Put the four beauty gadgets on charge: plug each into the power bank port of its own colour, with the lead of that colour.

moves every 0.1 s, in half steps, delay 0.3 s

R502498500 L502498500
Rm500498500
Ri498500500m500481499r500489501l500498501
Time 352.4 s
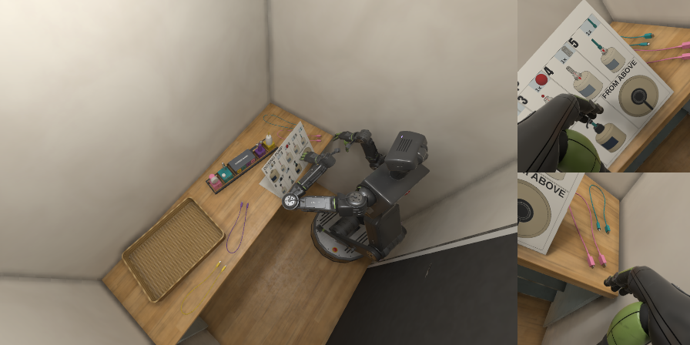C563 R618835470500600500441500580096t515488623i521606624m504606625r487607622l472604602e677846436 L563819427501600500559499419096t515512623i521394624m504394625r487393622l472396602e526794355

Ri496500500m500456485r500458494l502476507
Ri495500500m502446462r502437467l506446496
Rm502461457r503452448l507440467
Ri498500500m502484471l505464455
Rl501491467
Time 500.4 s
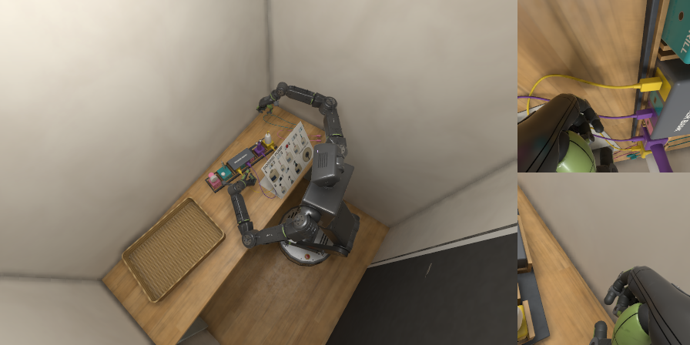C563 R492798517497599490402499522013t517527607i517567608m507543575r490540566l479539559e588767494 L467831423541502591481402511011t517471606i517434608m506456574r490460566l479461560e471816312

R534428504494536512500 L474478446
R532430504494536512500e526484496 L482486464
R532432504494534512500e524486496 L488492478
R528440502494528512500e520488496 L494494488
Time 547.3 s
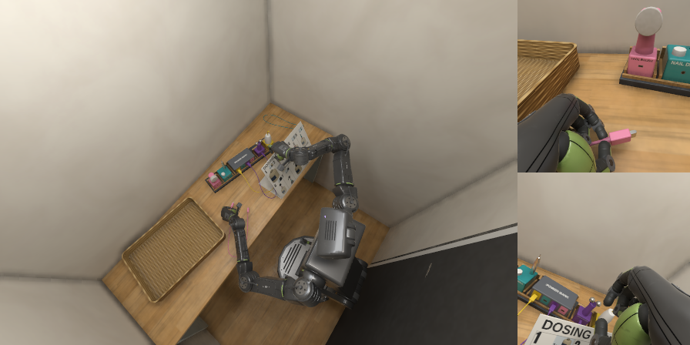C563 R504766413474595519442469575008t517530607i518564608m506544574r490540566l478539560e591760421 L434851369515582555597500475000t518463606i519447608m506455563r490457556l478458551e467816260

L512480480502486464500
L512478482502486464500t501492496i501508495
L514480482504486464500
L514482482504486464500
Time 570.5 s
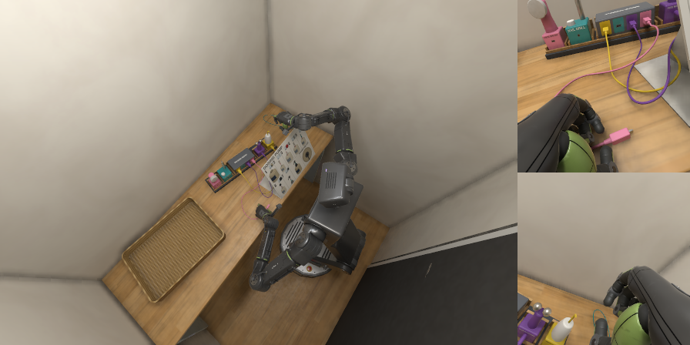C563 R513766462474595520443468576008t517530607i518564608m506544574r490540566l478539560e600760469 L490858367523591533580502440009t518470606i518436608m506456574r490459566l478461560e481814261

hold
hold
Lt499496501i500505500
L502500500
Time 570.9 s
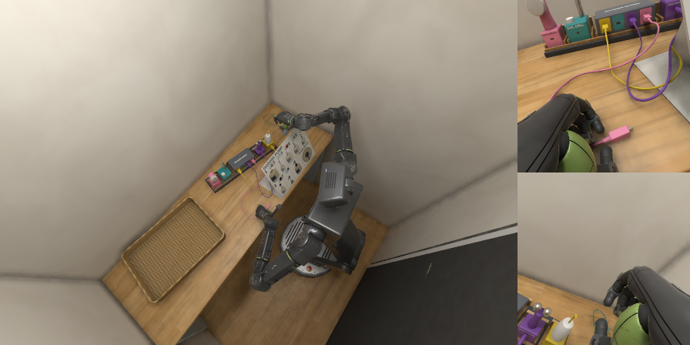C563 R513766462474595520443468576008t517530607i518564608m506544574r490540566l478539560e600760469 L490859367523591533580501441009t518470606i518436608m506456574r490459566l478461560e482814261

L502502500t500496500i501505500
L502506500i501506500
L502506498t500498500i500506500
L500498498t500503500i500506499
Lt500503500i500501499
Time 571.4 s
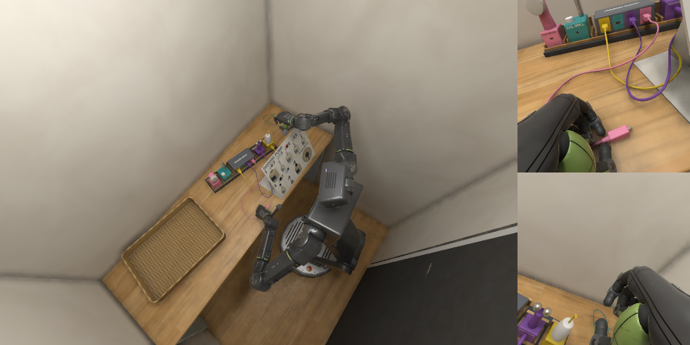C563 R513766462474595520443468576008t517530607i518564608m506544574r490540566l478539560e600760469 L490860367523591533580501441002t517466607i519441608m506456574r490459566l478461560e482815261

Lt500499499i500503498m500500499r500500499l501499499
Lm500500497r500500497l501499498
Ll501500497
Li500502500m500500497r500500497l500500497
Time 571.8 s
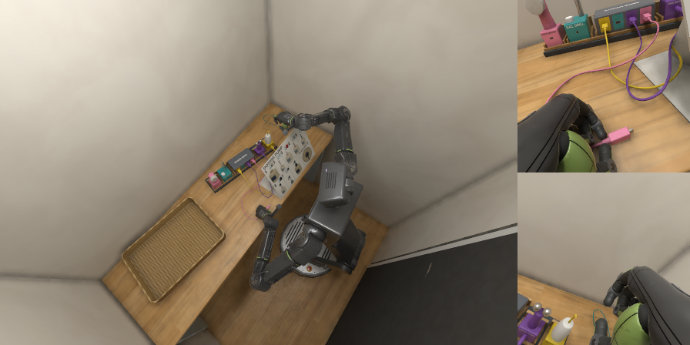C563 R513766462474595520443469576008t517530607i518564608m506544574r490540566l478539560e600760469 L490860367523591533580501441001t518467606i519446608m506456574r490459566l479461560e482815261

Lt501495498i501505498
L502502500t501489495i502510494m500500498r500499498l500499498
L502504500t502485492i503513491m500500497r500499497l500499498
Ll500499498
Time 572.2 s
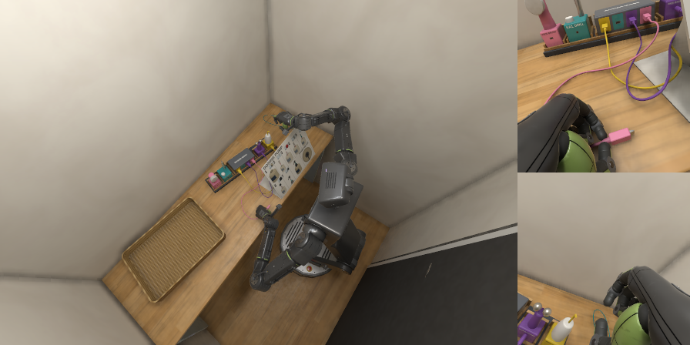C563 R513766462474595520443468576008t517530607i518564608m506544574r490540566l478539560e600760469 L490860367523591533580501441000t518465606i519447607m506456570r490460562l479461556e482815261

L500502498i502512492m500500497r499500497l500499498
Lm500500497r499499497l500499498
Ll500499498
Lm500499498
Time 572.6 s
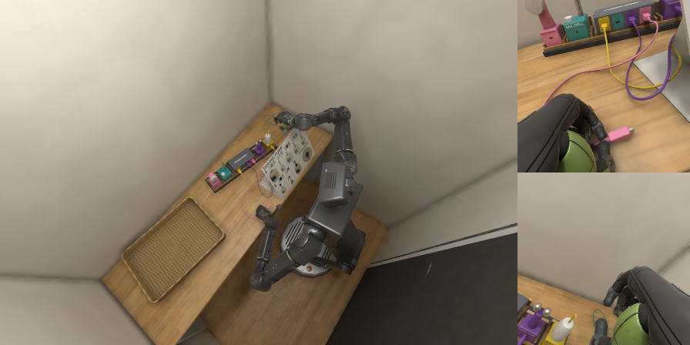C563 R513766462474595520443468576008t517530607i518564608m506544574r490540566l478539560e600760469 L490860367523591533580502440000t518463605i519449607m506456567r490459559l479459554e482815261

L500500498
L500490498
L500482498
L502484500
L502492498
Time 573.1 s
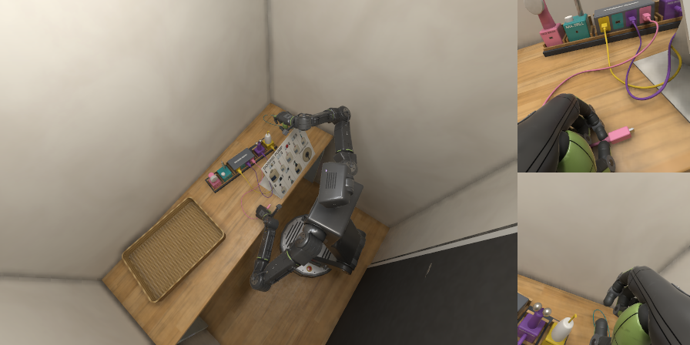C563 R513766462474595520443468576008t517530607i518564608m506544574r490540566l478539560e600760469 L490860367523591533580501440000t518463605i520449607m506455563r490458556l478458552e482815261

L502496498
hold
hold
L500492500
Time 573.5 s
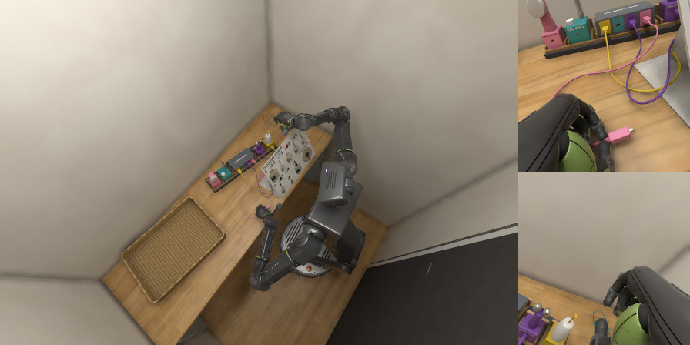C563 R513766462474595520443469576008t517530607i518564608m506544574r490540566l478539560e600760469 L490858367523591533580501441000t518463605i520449607m506455563r490458556l478458552e482814261

L498484504
L494470508
L492462512502498498500
L488462516500492488500
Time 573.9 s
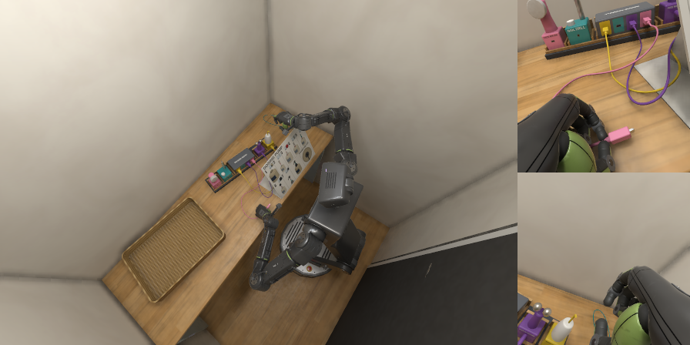C563 R513766462474595520443468576008t517530607i518564608m506544574r490540566l478539560e600760469 L490857368523591533580501441000t518463605i520449607m506455563r490458556l478458552e481814261

L484464520500488478500
L482470522500484470500
L484478520500482468500
L484482520500480468500
